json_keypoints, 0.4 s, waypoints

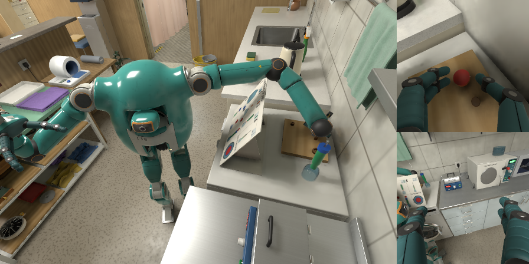R 330 -278 372, 54 76 -37, 80 -60 -6, 126, tips 0 -75 146, 12 74 147, -12 74 147. L 161 790 57, -58 50 -65, 77 59 -23, 46, tips 0 32 146, 12 -31 146, -12 -31 147. Base. Camera 791 148 777, -71 6 -70, 15 99 -7
{"right": {"points": [265.4, -369.1, 416.8, 271.4, -234.6, 376.7, 388.3, -321.7, 368.0], "thumb": [0.0, -74.9, 145.6], "index": [11.5, 73.6, 146.7], "middle": [-11.5, 73.6, 146.7]}, "left": {"points": [229.8, 729.9, 135.3, 186.1, 809.0, 49.8, 135.4, 770.2, 65.0], "thumb": [0.0, 31.7, 145.7], "index": [11.5, -31.1, 146.3], "middle": [-11.5, -30.9, 146.6]}, "base": [0.0, 0.0, 0.000]}

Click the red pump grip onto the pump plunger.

{"right": {"points": [265.2, -369.1, 416.5, 271.2, -234.6, 376.4, 388.2, -321.7, 367.7]}, "left": {"points": [224.2, 734.9, 123.5, 180.1, 814.4, 38.6, 129.4, 774.9, 53.5], "thumb": [0.0, 31.9, 145.8], "index": [11.5, -30.9, 146.5], "middle": [-11.5, -30.1, 146.2]}, "base": [0.0, -0.1, 0.000]}
